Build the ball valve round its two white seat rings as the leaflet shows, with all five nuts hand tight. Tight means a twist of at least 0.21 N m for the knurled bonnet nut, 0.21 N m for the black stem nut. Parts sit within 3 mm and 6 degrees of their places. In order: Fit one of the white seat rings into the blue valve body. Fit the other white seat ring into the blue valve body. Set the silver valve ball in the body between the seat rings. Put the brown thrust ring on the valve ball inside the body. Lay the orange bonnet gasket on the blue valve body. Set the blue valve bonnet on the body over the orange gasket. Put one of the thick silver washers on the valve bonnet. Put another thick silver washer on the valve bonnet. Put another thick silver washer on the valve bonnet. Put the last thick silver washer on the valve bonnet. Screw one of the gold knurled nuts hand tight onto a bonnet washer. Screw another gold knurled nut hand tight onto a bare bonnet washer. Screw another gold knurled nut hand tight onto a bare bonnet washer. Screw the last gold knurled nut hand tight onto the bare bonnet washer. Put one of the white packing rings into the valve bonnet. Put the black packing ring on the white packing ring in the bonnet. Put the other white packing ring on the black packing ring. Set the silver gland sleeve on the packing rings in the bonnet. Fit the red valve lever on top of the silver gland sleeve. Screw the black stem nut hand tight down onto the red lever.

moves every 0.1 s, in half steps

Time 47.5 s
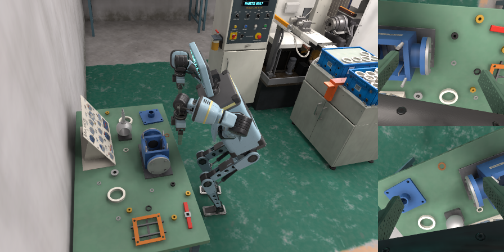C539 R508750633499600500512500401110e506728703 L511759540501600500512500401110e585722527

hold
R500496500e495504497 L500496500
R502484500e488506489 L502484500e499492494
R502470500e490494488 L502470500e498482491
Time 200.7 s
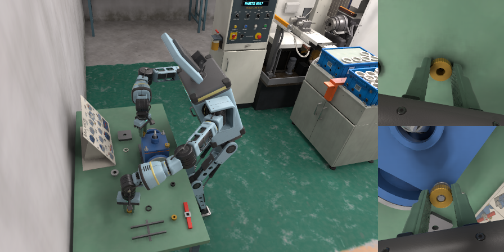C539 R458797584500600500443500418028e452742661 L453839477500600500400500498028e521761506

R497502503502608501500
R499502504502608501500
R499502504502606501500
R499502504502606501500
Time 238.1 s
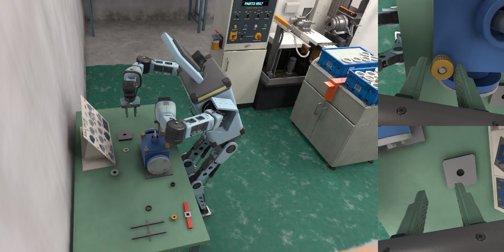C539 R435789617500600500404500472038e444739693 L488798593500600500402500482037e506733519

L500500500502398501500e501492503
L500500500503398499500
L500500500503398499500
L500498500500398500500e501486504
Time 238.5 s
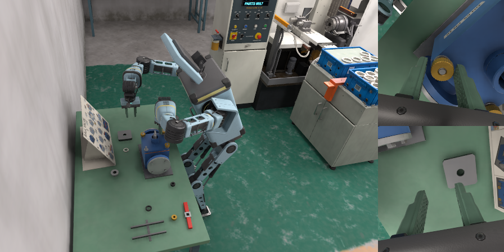C539 R435789617500600500404500472038e444739693 L488798593500600500443500418037e506732519

L500500500500398500500
L500500500500398500500e501486503
L500500500501398498500
L500500500503398499500
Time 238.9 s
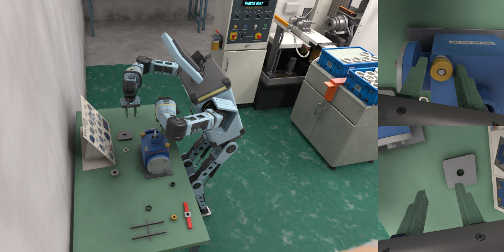C539 R435789617500600500404500472038e444739693 L488798593500600500518500402037e506729520

L500502500502398501500e504488501
L500500500500398500500
L502500501500398500500
L500500500500398500500e503482503
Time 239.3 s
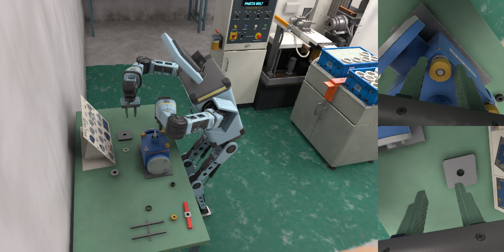C539 R435789617500600500404500472038e444739693 L488798593500600500582500443037e507726520

L500500500500404500500
L500498500500440500500
L500498500
hold
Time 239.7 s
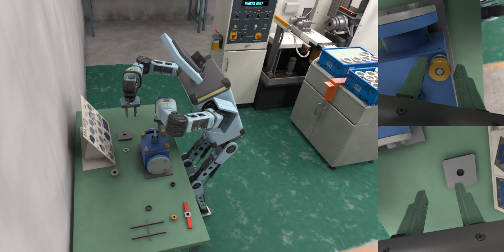C539 R435789617500600500404500472038e444739693 L488798593500600500599500485037e507724521

hold
L500500500500524500487
L500500500500550500500
L500500500500574500500
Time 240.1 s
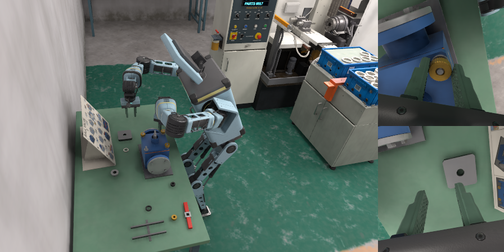C539 R435789617500600500404500472038e444739693 L487798593499600500594500467029e507725520

L502500501500592500500e499510496
L502500501500600500500
L502500501500602500494
L502500501498602499500e496512499
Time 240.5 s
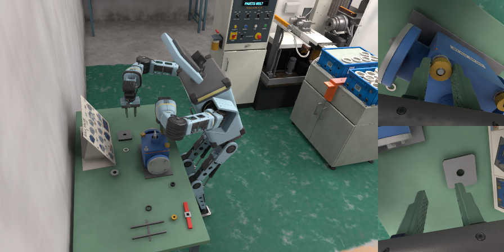C539 R435789617500600500404500472038e444739693 L488798593499600500548501412029e507728519

L502502501498602499500
L499502502500604500500e498508499
L499502502500604500500
L501502503500602500500
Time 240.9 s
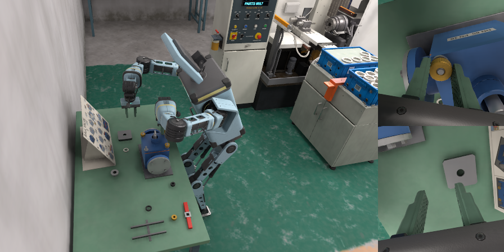C539 R435789617500600500404500472038e444739693 L488798593500600500471500404029e506730519

L501502503500602500500e497508503
L501502503498602499500
L501502504500602500500
L501502504500602500500
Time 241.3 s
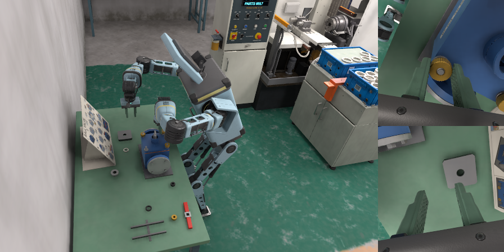C539 R435789617500600500404500472038e444739693 L487798593500600500418500443029e506733518

L501502504500602500500e498504499
L503502505500602500500
L503502505500602500500
L503502505500604500500
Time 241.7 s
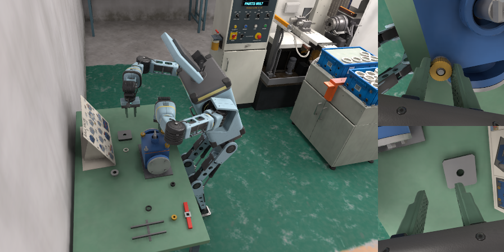C539 R435789617500600500404500472038e444739693 L487798593500600499404500527029e506734518

L503502505502604501500e501506498
L505502506501602498500
L505502504501602498500
L505502504501602498500
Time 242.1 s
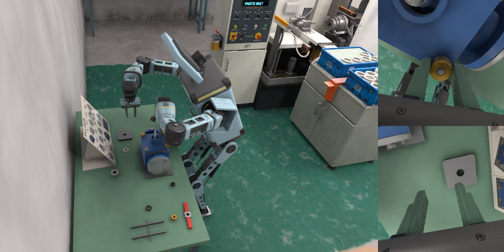C539 R435789617500600500404500472038e444739693 L487798593499600499451500587029e505736518

L505502504500602500500e497510501
L505502504501604498500
L506502502501604498500e500506500
L506502502501602498500
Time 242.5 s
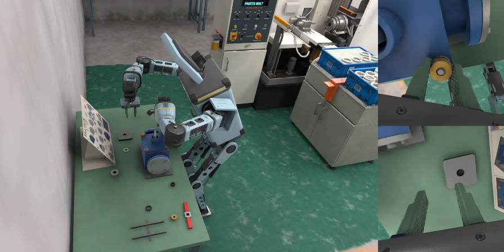C539 R435789617500600500404500472038e444739693 L487798593499600500527500596029e505738518

L506502502498602499500
L506502502498602499500
L504502501501592498510e500504500
L504502501501536498509
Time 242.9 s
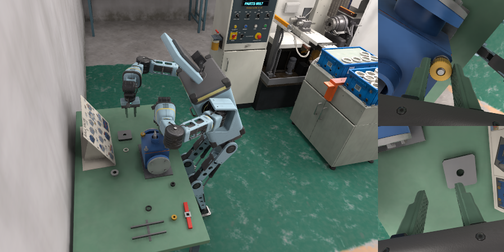C539 R435789617500600500404500472038e444739693 L487798593499600500581501558029e505740518

L502500501500472500500
L500498500500430500500
L500500500500408500500
L500500500500398500500e499492502
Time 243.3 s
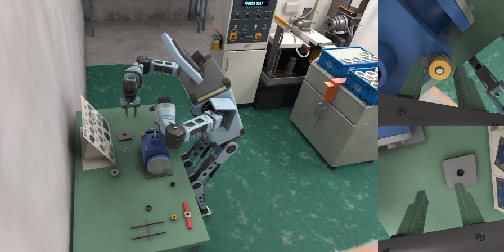C539 R435789617500600500404500472038e444739693 L488798593500600500556500583038e505740518

L500500500500398500500
L500500500500398500500e503486499
L500500500503398499500
L500500500502398501500
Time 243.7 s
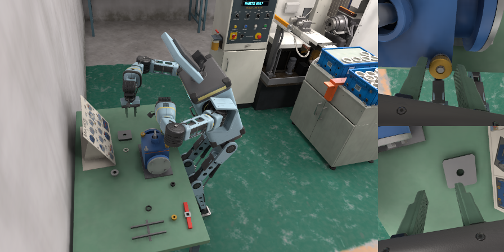C539 R435789617500600499404500472038e445738693 L488798593500600500481500598038e505737518

L500502500500398500500e500490500
L500500500500398500500
L500498500501398498500
L500500500501398498500
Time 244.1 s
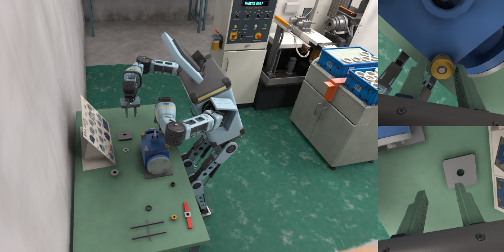C539 R435789617500600500404500472038e444739693 L488798594500600500417500556038e505736518

L498500499500398500500e499490502
L500500500500398500500
L502498501500398500500e501486503
L500498500500398500500
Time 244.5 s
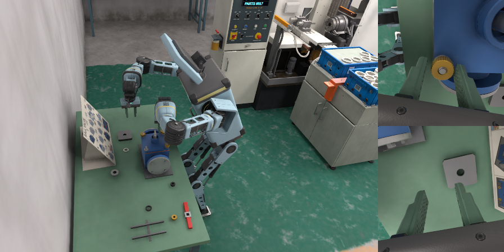C539 R435789617500600500404500472038e444739693 L488798593500600500402500482038e506733519

L500502500502398501500
L500502500503398499500e501494503
L500500500501398498500
L500500500500396500500
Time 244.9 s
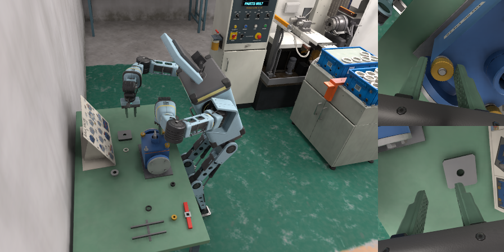C539 R435789617500600500404500472038e444739693 L488799593500600500443500418038e506732519

L500498500500396500500e502484501
L500500500502398501500
L500500500502398501500
L500500500501398498500e501488503
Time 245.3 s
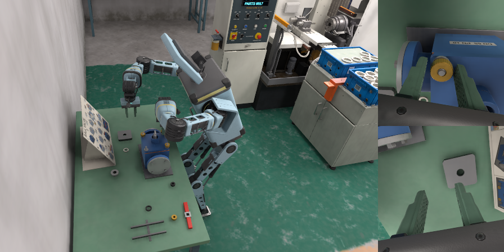C539 R435789617500600500404500472038e444739693 L488798593499600500518500402038e506729519

L500500500501398498500
L500500500500398500500
L500502500500398500500e501488503
L500500500502398501500
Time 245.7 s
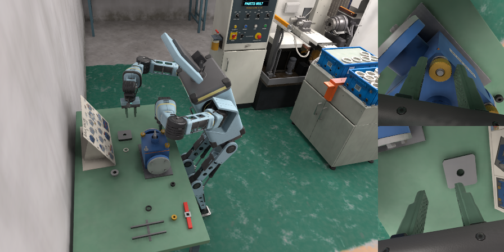C539 R435789617500600500404500472038e444739693 L488799593500600500582500443038e506727520

L500498500502406501500
L500500500500442500500
hold
L500500500500498500500
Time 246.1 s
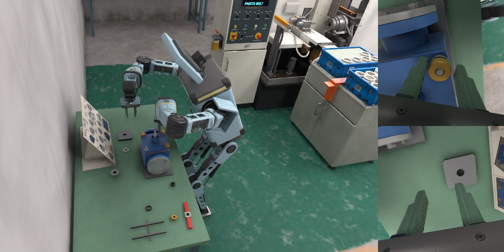C539 R435789617500600500404500472038e444739693 L488799593500600500599500485038e507726520

hold
L500500500500504500487
L500500500500524500500e499498504
L502500501500548500500
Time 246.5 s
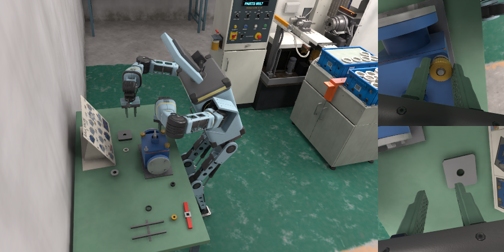C539 R435789617500600500404500472038e444739693 L487798593500600500598500478029e507725520

L502500501500574500500
L502500501498592499494
L502500501498600499500e496510499
L502500501500602500500
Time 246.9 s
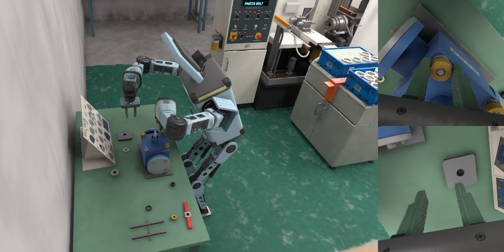C539 R435789617500600500404500472038e444739693 L488798593499600500564500423029e506728520

L502500501500604500500e499508497
L502500501498604499500
L501500503498602499500
L501500503500602500500e498508499
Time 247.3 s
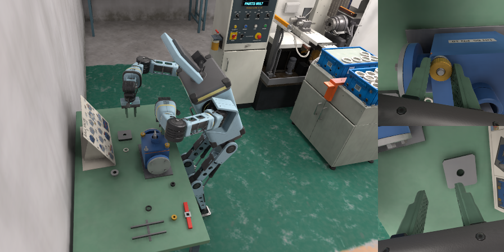C539 R435789617500600500404500472038e444739693 L488798593500600500491500400029e506730519

L501500503500602500500
L501500503500602500500
L501500503500602500500e498510499
L501500504500602500500
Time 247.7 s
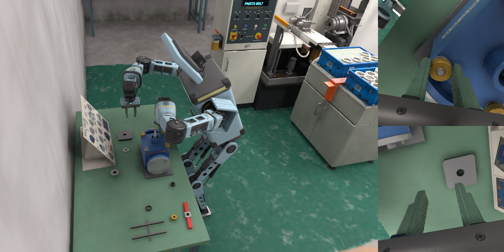C539 R435789617500600500404500472038e444739693 L487799593500600500424500435029e506732518

L501500504499604502500
L501500504499604502500e497506501
L503500505500602500500
L503500505500602500500
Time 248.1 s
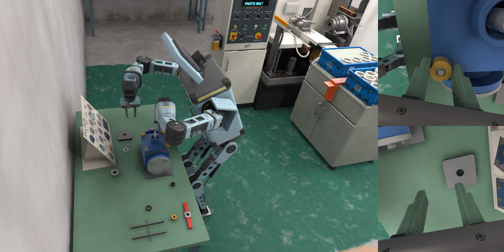C539 R435789616500600500404500472038e444739693 L487799593500600500400500508029e506734518

L503500505500602500500e498506499
L503500505500602500500
L503500503500604500500
L505500504500604500500e500506500
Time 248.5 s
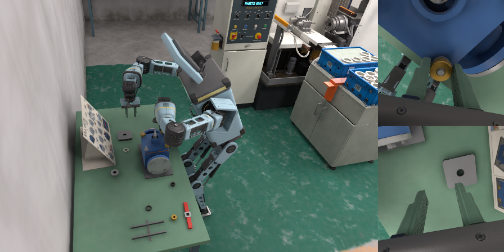C539 R435789617500600500404500472038e444739693 L487799593499600500435500576029e505737518

L505500504501602498500
L505500504501602498500
L505500504498602499500
L506500502498604499500e498504499
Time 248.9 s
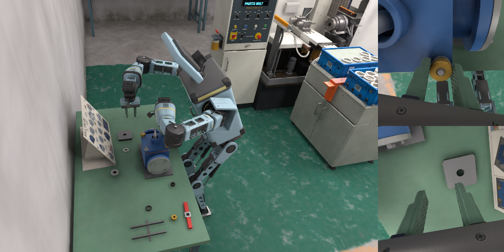C539 R435789617500600500404500472038e444739693 L487799593499600500508500600029e505738518

L506500502499604497500
L506500502499602497500
L504500501500602500500e500504500
L504500501500592500510
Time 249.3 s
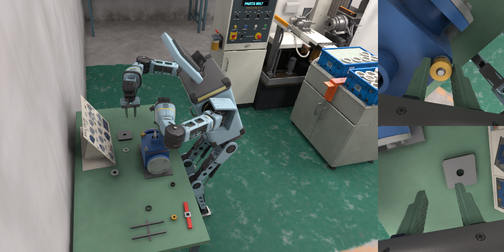C539 R435789617500600500404500472038e444739693 L487799593499600500576500565029e505740518

L504500501500536500509
L504500501500474500500
L500500500500430500500
L500500500501406498500e499492504
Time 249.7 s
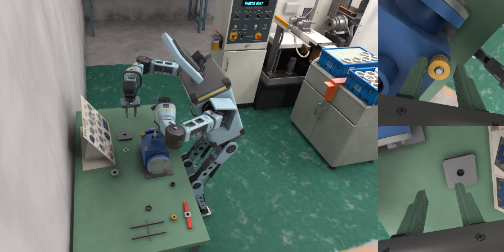C539 R435789617500600500404500472038e444739693 L488799593499600500571500571038e505740518

L500500500501398498500
L500500500500398500500
L500500500500398500500e503488499
L500500500500398500500
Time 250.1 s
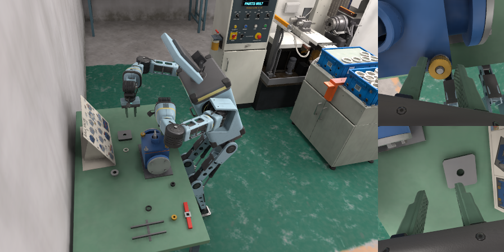C539 R435789617500600500404500472038e444739693 L488799594500600500501500600038e505738518

L500500500500398500500
L500502500500398500500e501492498
L500500500500398500500
L500498500501398498500
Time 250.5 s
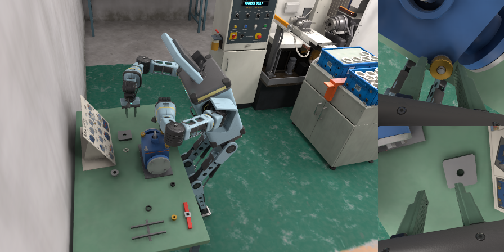C539 R435789617500600500404500472038e444739693 L488799594500600500430500571038e505736518

L500498500502398501500e501492503
L498500499500398500500
L500500500500398500500e503486499
L500500500500398500500
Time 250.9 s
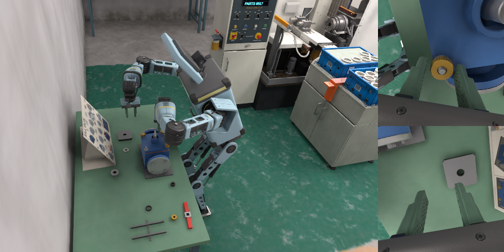C539 R435789617500600500404500472038e444739693 L488799593500600500401500511038e505734519

L500500500502398501500
L500502500503398499500e503492499
L500500500501398498500
L500500500500398500500
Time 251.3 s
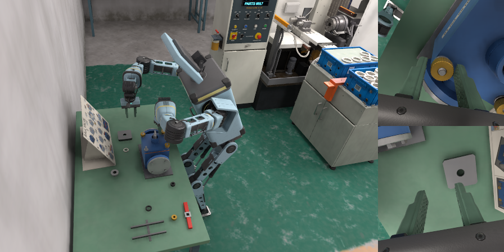C539 R435789617500600500404500472038e444739693 L488799593500600500428500430038e506732519

L500498500500398500500
L500500500500398500500e500486500
L500500500502398501500
L500500500502398501500
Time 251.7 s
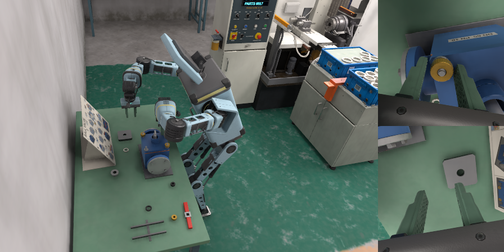C539 R435789617500600500404500472038e444740693 L488799593499600500498500400038e506730519

L500498500501398498500e501488503
L500500500501398498500
L500500500500398500500
L500502500502398501500e503486503
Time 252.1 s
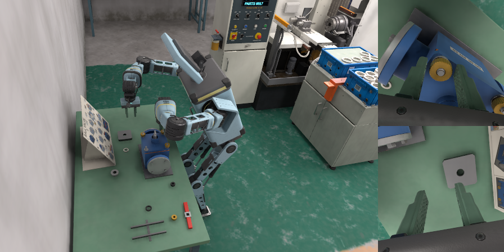C539 R435789617500600500404500472038e444739693 L488799593500600500569500428038e506728520

L500500500502398501500
L500500500500404500500
L502500501501440498500
hold
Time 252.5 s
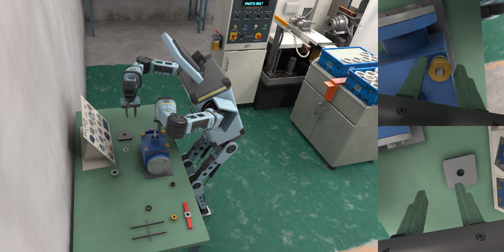C539 R435789617500600500404500472038e444739693 L488799593500600500599500484038e507726520

L500500500
hold
L500500500500504500487
L500500500499524502500
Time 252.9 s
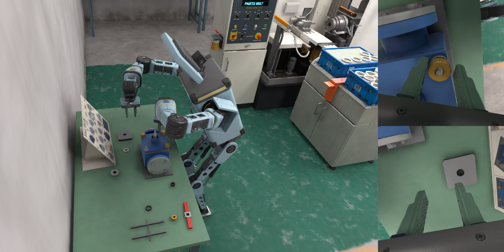C539 R435789617500600500404500472038e444739693 L488799593500600500599500484030e507726520

L502500501500548500500
L502500501500574500500e500502500
L502500501500592500500
L502500501498600499494
